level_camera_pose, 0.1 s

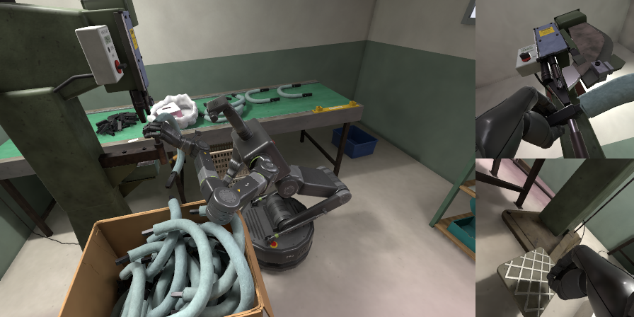R -350 1317 1052, -14 98 -10, -79 -18 -59, 0, tips 15 43 123, 21 51 126, 4 49 125, -12 51 122, -27 53 110. L -396 418 831, -99 7 14, 9 98 16, 15, tips 16 -30 124, 20 -59 126, 3 -61 125, -12 -63 121, -28 -56 110. Base. Camera 1494, -4 57 82, 100 7 0
R413829513486598490421482441000t500500500i500500500m500500500r500500500l500500500 L401604458401507514509598516015t500500500i500500500m500500500r500500500l500500500 B500500500

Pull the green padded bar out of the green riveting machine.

R413829513486598489421482441000t502509497i499493497m500498499l500501500 L401604458401507514509598517000t509455475i500524489m501515493r500506498l500499500
